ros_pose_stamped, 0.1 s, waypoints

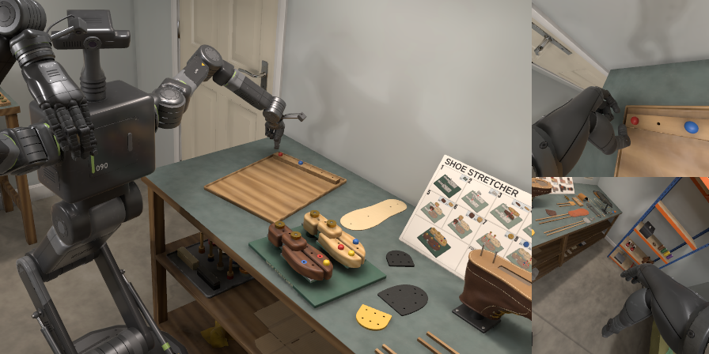R 419 -305 579, 0 0 -100, 100 0 0, 96, tips 15 -12 123, 21 106 124, 4 106 125, -13 107 122, -28 104 102. L -34 805 58, 0 0 -100, 58 -81 0, 13, tips 17 -27 107, 17 -67 108, 7 -44 74, -10 -40 66, -21 -39 59. Base. Camera 1284 -775 1022, -58 67 -47, 73 68 6
right_pose: {position: {x: 0.4195, y: -0.3049, z: 0.5793}, orientation: {x: 0.707, y: 0.707, z: -0.001, w: 0.001}}
right_gripper: {position: 0.0960}
right_thumb: {thumb_x: 0.0150, thumb_y: -0.0120, thumb_z: 0.1231}
right_index: {index_x: 0.0211, index_y: 0.1057, index_z: 0.1242}
right_middle: {middle_x: 0.0040, middle_y: 0.1063, middle_z: 0.1253}
right_ring: {ring_x: -0.0125, ring_y: 0.1067, ring_z: 0.1216}
right_little: {little_x: -0.0281, little_y: 0.1044, little_z: 0.1022}
left_pose: {position: {x: -0.0338, y: 0.8046, z: 0.0580}, orientation: {x: 0.952, y: 0.307, z: -0.003, w: 0.001}}
left_gripper: {position: 0.0130}
left_thumb: {thumb_x: 0.0168, thumb_y: -0.0272, thumb_z: 0.1066}
left_index: {index_x: 0.0173, index_y: -0.0667, index_z: 0.1078}
left_middle: {middle_x: 0.0066, middle_y: -0.0436, middle_z: 0.0744}
left_ring: {ring_x: -0.0097, ring_y: -0.0402, ring_z: 0.0660}
left_little: {little_x: -0.0212, little_y: -0.0389, little_z: 0.0592}
base: {forward: 0.0000, left: 0.0000, turn_left: 0.000}

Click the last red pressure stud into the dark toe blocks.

right_pose: {position: {x: 0.4204, y: -0.3049, z: 0.5789}, orientation: {x: 0.707, y: 0.707, z: 0.000, w: -0.001}}
left_pose: {position: {x: -0.0225, y: 0.8120, z: 0.0314}, orientation: {x: 0.952, y: 0.305, z: -0.002, w: 0.000}}
left_gripper: {position: 0.0140}
left_thumb: {thumb_x: 0.0167, thumb_y: -0.0270, thumb_z: 0.1066}
left_index: {index_x: 0.0170, index_y: -0.0664, index_z: 0.1085}
left_middle: {middle_x: 0.0066, middle_y: -0.0434, middle_z: 0.0728}
left_ring: {ring_x: -0.0097, ring_y: -0.0402, ring_z: 0.0658}
left_little: {little_x: -0.0216, little_y: -0.0399, little_z: 0.0580}
base: {forward: 0.0000, left: -0.0001, turn_left: 0.000}
